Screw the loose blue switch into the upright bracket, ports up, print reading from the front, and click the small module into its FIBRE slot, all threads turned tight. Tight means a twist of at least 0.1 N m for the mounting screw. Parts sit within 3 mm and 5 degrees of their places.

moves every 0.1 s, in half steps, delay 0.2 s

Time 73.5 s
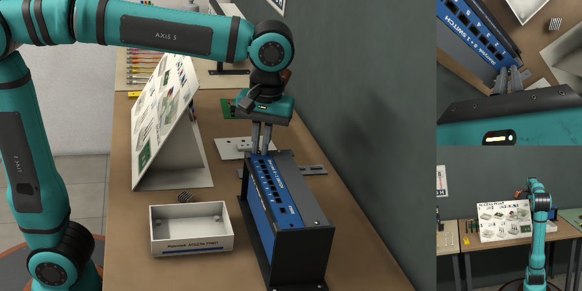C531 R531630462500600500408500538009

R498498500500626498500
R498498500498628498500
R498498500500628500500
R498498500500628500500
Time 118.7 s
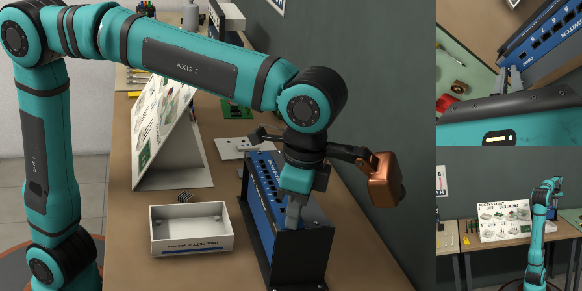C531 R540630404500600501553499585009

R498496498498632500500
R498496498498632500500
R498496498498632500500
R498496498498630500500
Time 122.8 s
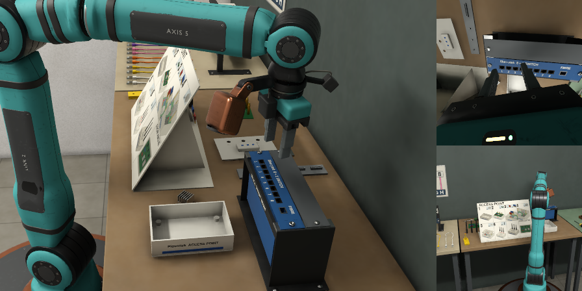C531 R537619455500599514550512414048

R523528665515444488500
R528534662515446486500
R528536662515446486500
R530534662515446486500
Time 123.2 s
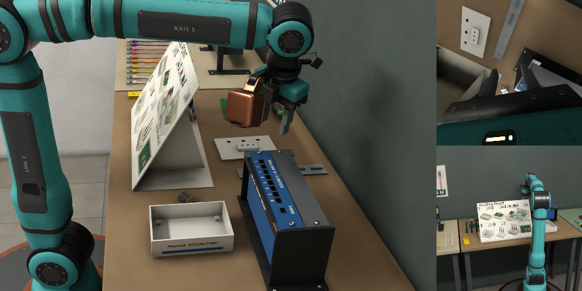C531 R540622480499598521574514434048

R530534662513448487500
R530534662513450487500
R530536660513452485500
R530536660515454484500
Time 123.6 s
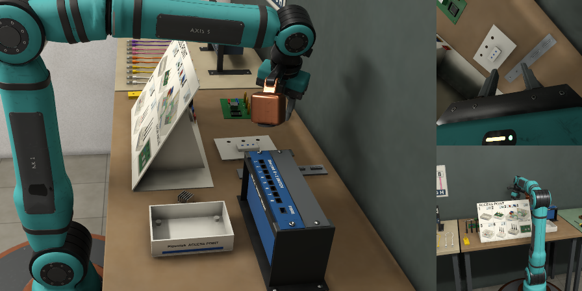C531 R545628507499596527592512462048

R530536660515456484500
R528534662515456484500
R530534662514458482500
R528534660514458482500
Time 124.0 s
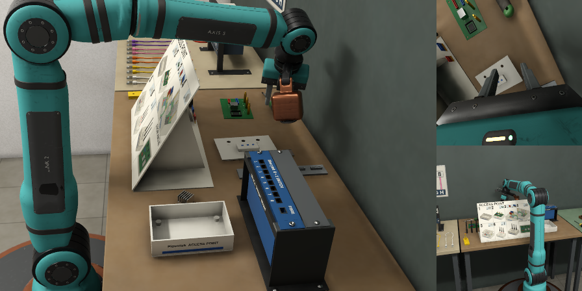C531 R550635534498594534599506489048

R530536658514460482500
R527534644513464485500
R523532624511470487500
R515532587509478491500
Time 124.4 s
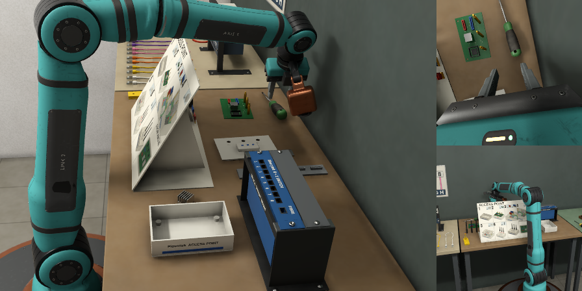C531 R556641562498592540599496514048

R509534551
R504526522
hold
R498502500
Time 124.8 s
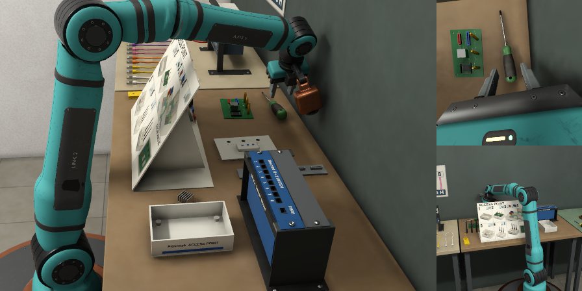C531 R558648576497590544596491526048

hold
hold
hold
hold
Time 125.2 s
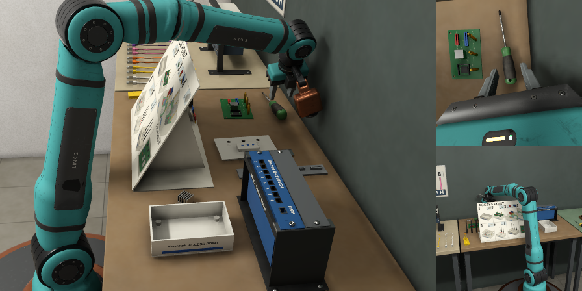C531 R558648577497590544596490526048

R498496498
R498496496
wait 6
R496514498
R494530499500504498500
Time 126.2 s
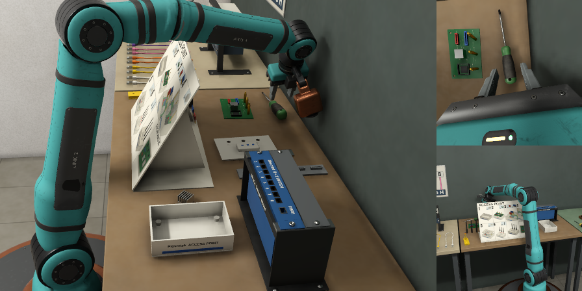C531 R558648576497590544596490526048

R494550497500506498500
R496556496500506500500
R500554498500504500500
R502546500
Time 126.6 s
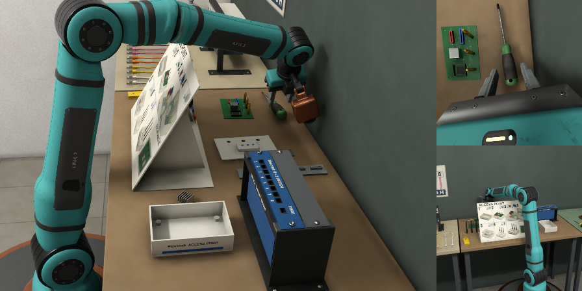C531 R558654576499590544597490524048

R500526500
hold
hold
hold
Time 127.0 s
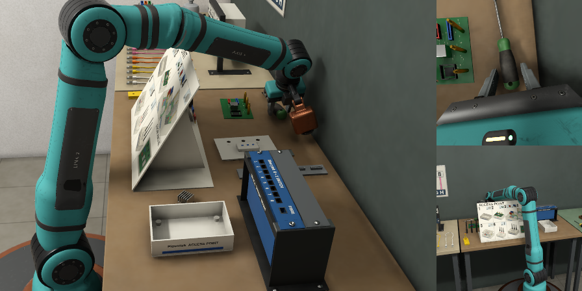C531 R559662576499590544597490523048

R498498500500500500460
R498498500500500500460
R498498500500500500460
R498498500500500500490
R498498500500500500490
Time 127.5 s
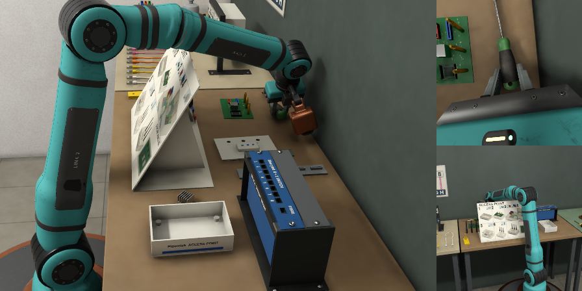C531 R558662576499590544597490523032

R498498500500500500490
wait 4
R498480500
R496460498500500498500
R495426490501496494500
R491402475501488488500
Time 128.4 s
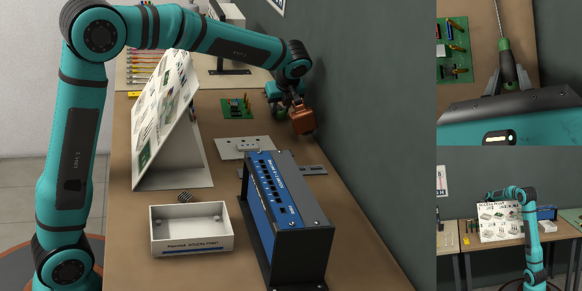C531 R559661576499590544597490523032

R484392443501474474500
R475396412500458458500
R467408387499446446500
R463416373498442438500
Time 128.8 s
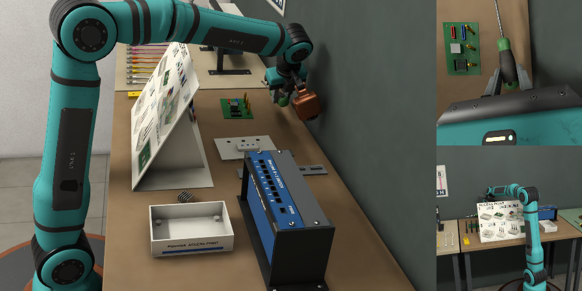C531 R557646570503590544593481532032

R463422369496442438500
R463422369494442436500
R463422369492446439500
R463424369490448439500
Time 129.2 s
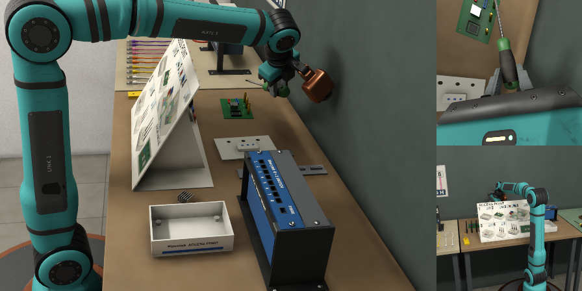C531 R552633552517587547569456557032

R463424367486452439500
R463422369484456439500
R463422367482460441500
R463420367480462442500
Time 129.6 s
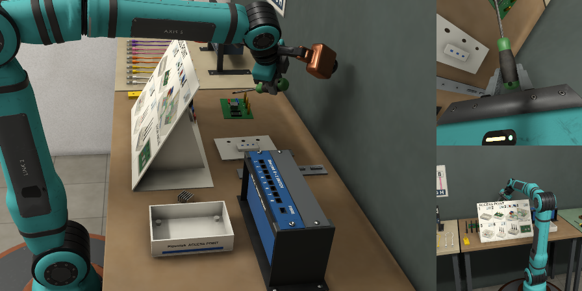C531 R546620529532580550528442576032

R463422367478464442500
R463422369476466444500
R463422369476470444500
R465422369474472444500
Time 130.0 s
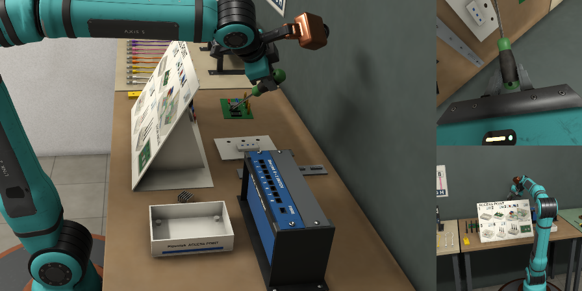C531 R540607506548572551489448585032

R469424370474474444500
R471428374473474446500
R482440383473478450500
R492452398476482456500
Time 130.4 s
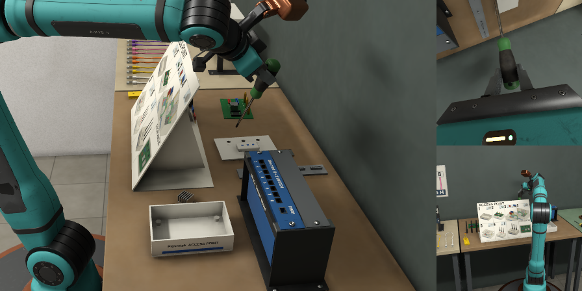C531 R534594484561561551459469586032

R499474426480488466500
R501492454488492477500
R500502478493496489500
hold
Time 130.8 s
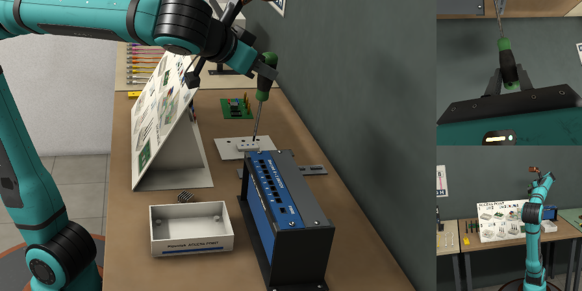C531 R532585465570550550445495583032

hold
hold
hold
hold
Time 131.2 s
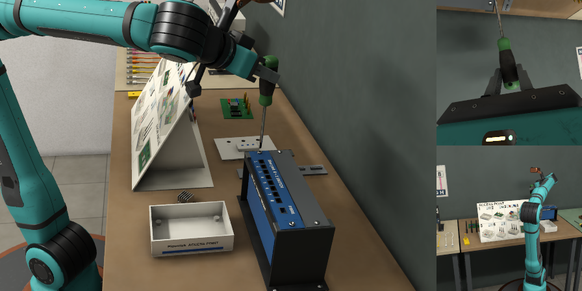C531 R532586462572549550443501582032

R498498502
R498500504
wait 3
R496502500
R496506500
R496510500
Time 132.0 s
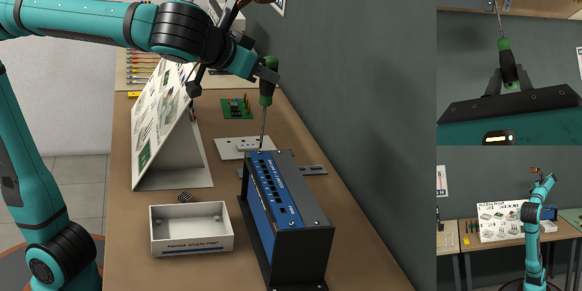C531 R532586463572549550443500582032

R498508500
hold
hold
hold
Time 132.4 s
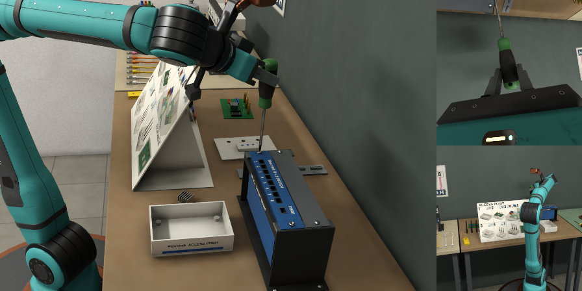C531 R532588463572548550443501582032

R496500500
R498502500500502500500
R498502500500514500500
R498500500500528500500
R498500500500538500500
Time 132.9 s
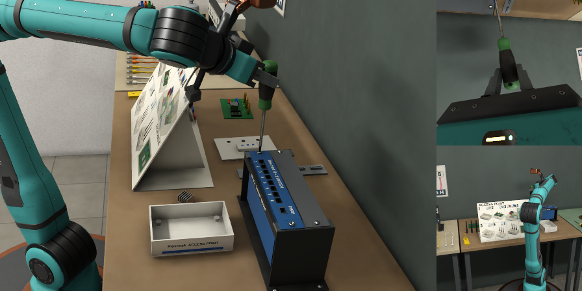C531 R532588462572548549444500583032

R498500500500542500500
R498500500500542502500
R498500500500542502500
R498500498502542500500
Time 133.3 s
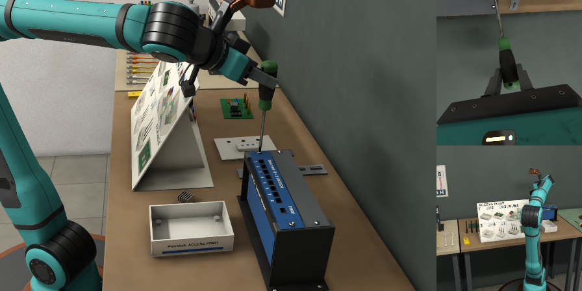C531 R532589462580548535460501591032

R498500498502542500500
R498500498500542500500
R498498500500540500500
R498498500502530500500
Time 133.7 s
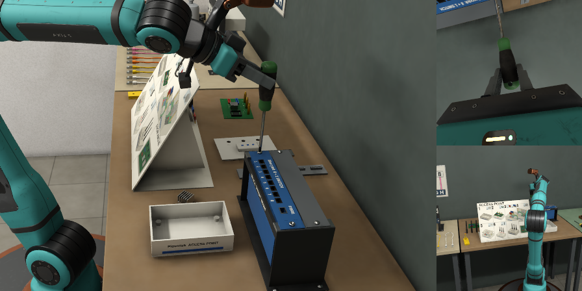C531 R532589462586548514483501599032

hold
hold
hold
hold
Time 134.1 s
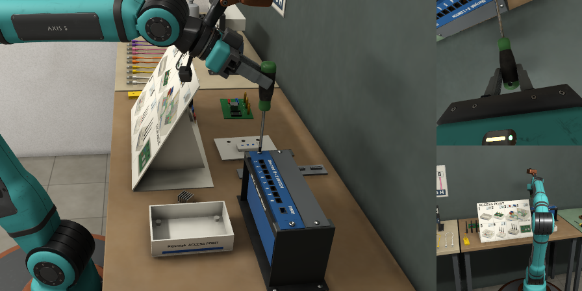C531 R532589462588548498502501600032

R500498502502492500500
R500494502502484500500
R500478502500484500500
R500458496500490500500
R502446476
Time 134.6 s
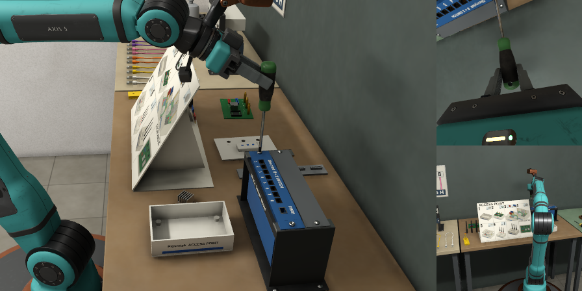C531 R532589462587548501498501600032

R507446449500496500500
R514464418500496500500
R518486396500494500500
R520504375500494500500
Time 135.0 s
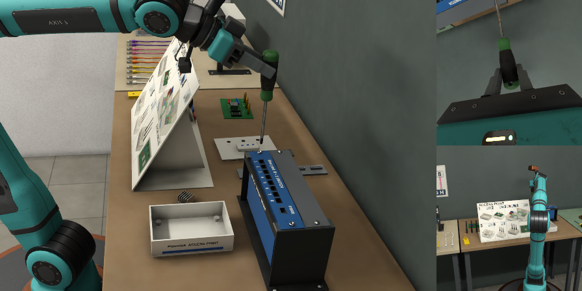C531 R533580457587549506493500600032

R520512361500494500500
R521514351500494498500
R523514345500494498500
R521514351500494500500
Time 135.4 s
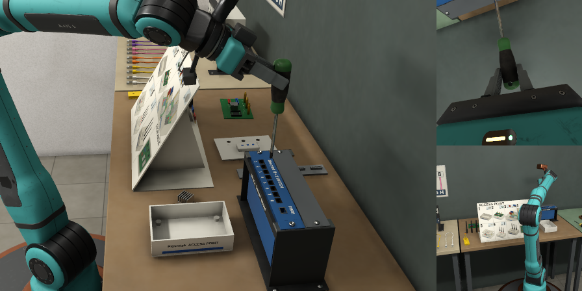C531 R536581436587549510489500599032

R518512363498494500500
R514512394498494500500
R509516429
R504516463500498500500
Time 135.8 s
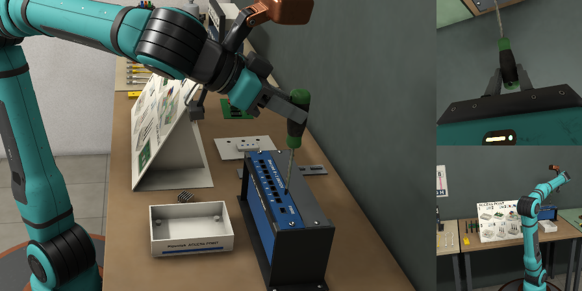C531 R540583413586548513485500599032

R501510486
hold
hold
hold
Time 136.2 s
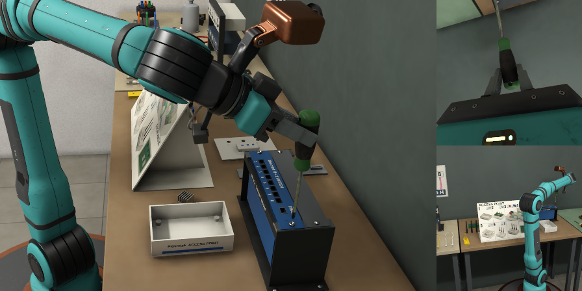C531 R541586403586548515483500599032

R498504500
R498510500
R498512500
R500510502
hold
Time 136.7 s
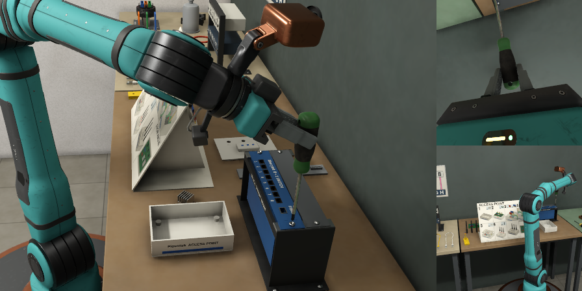C531 R541587403586548514483500599032

hold
hold
R498500500
R498502500500502500500
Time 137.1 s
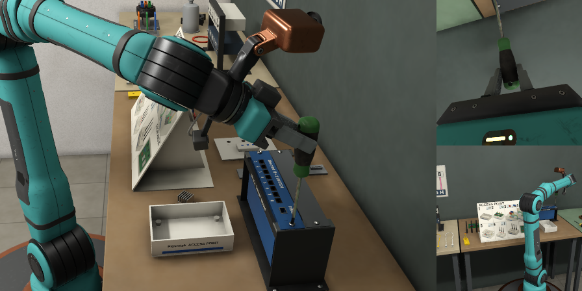C531 R541588403586549515483500599032

R498502500500514500500
R498502500498528500500
R498502502498538500500
R496502500500542500500
R496500500500542500500
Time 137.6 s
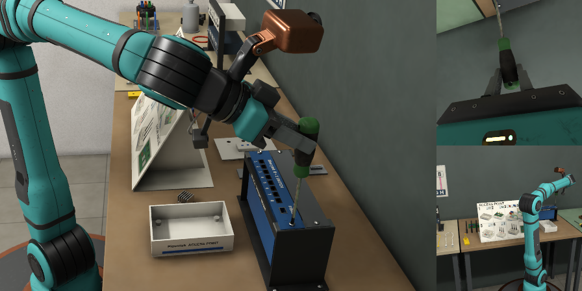C531 R541589403587548509490500599032

R498500498500542500500
R498500500500542502500
R496500500502542502500
R496500500502542500500
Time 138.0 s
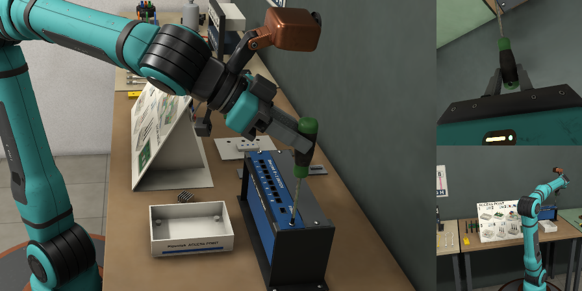C531 R541589403587548487514501599032

R496500500502540500500
R498500500502528500500
R498500500502516500500
hold
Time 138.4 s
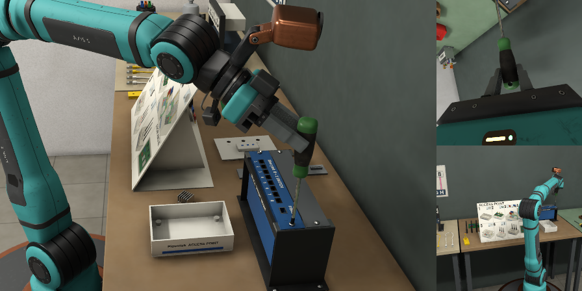C531 R541589403580548465540501592032

hold
hold
R498498500500492500500
R498494502500484500500
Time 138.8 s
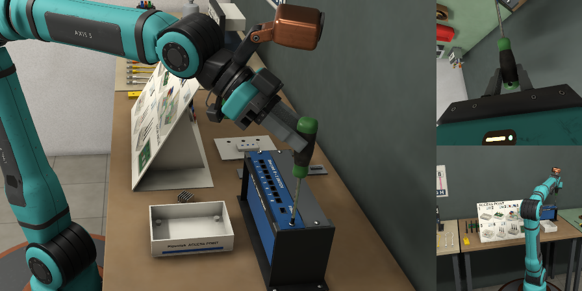C531 R541589403579549462543501590032

R498478502502484500500
R497462508504490500500
R495458531513500505500
R494472561523506512500
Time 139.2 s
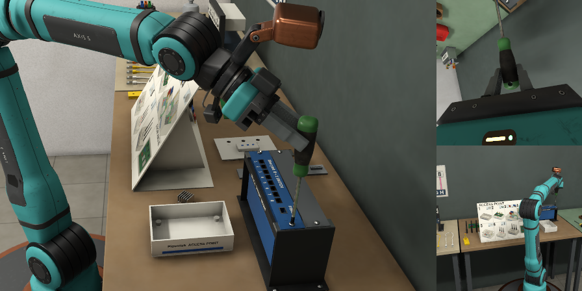C531 R541587403581549468536500593032

R492498601540510520500
R489524632555514527500
R487540654563516532500
R485546666568520535500
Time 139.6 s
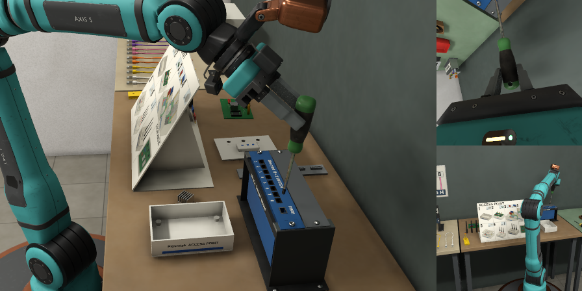C531 R540584414576560474540488591032

R485548670568524539500
R483546675569528543500
R483546675565532546500
R481546675563534550500
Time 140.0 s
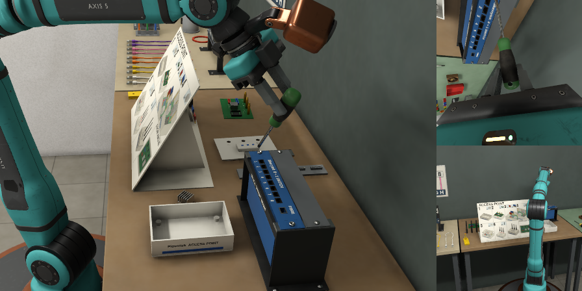C531 R538592442559580493556465575032

R483546673560538552500
R485546672556538553500
R493552670549534549500
R501556667542528542500
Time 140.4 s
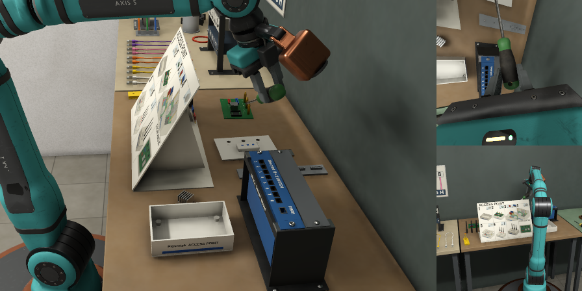C531 R535601475532593517583463542032

R510562662534520535500
R520568657525514528500
R529574650518508518500
R537578645511502513500
